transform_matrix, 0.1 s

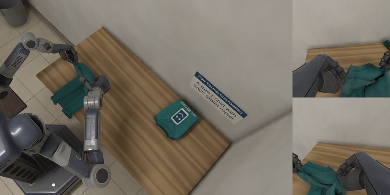R 458 -78 956, 0 64 -76, 100 -5 -4, 0, tips 15 47 122, 20 59 126, 4 56 125, -13 50 122, -28 52 109. L 452 77 950, 1 -64 -77, -100 -5 3, 0, tips 16 -45 122, 21 -59 126, 4 -53 125, -13 -50 121, -28 -51 109. Base. Camera 140 -593 2163, 34 21 -92, 70 -71 10
right matrix: 0.059 0.998 0.003 0.458 0.763 -0.047 0.645 -0.078 0.644 -0.036 -0.764 0.956; gripper: 0.000; thumb: 0.015 0.047 0.122; index: 0.020 0.059 0.126; middle: 0.004 0.056 0.125; ring: -0.013 0.050 0.122; little: -0.028 0.052 0.109
left matrix: 0.059 -0.998 0.007 0.452 -0.765 -0.049 -0.642 0.077 0.642 0.032 -0.766 0.950; gripper: 0.000; thumb: 0.016 -0.045 0.122; index: 0.021 -0.059 0.126; middle: 0.004 -0.053 0.125; ring: -0.013 -0.050 0.121; little: -0.028 -0.051 0.109
base: 0.000 0.000 0.000

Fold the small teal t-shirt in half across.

right matrix: -0.073 0.997 -0.004 0.438 0.760 0.058 0.647 -0.080 0.646 0.044 -0.762 0.957; thumb: 0.018 0.069 0.111; index: 0.020 0.039 0.118; middle: 0.005 0.047 0.121
left matrix: -0.073 -0.997 0.001 0.433 -0.766 0.055 -0.641 0.078 0.639 -0.047 -0.768 0.952; thumb: 0.019 -0.069 0.110; index: 0.020 -0.040 0.119; middle: 0.005 -0.046 0.122
